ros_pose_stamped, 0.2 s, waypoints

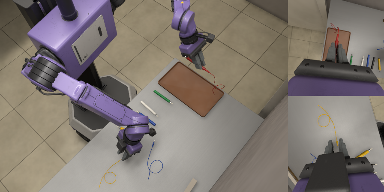R 512 -302 52, -15 -38 -91, -93 36 0, 22. L 586 144 189, 49 -7 -87, -13 -99 0, 11. Camera 793 -459 1120, -30 35 -89, 82 57 -6
right_pose: {position: {x: 0.5116, y: -0.3019, z: 0.0523}, orientation: {x: 0.552, y: -0.807, z: 0.119, w: 0.173}}
right_gripper: {position: 0.0217}
left_pose: {position: {x: 0.5858, y: 0.1441, z: 0.1886}, orientation: {x: 0.964, y: -0.063, z: 0.257, w: 0.017}}
left_gripper: {position: 0.0108}

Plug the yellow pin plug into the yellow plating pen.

right_pose: {position: {x: 0.5105, y: -0.3026, z: 0.0289}, orientation: {x: 0.556, y: -0.804, z: 0.120, w: 0.172}}
right_gripper: {position: 0.0174}
left_pose: {position: {x: 0.5802, y: 0.1450, z: 0.1605}, orientation: {x: 0.964, y: -0.063, z: 0.256, w: 0.017}}
left_gripper: {position: 0.0000}
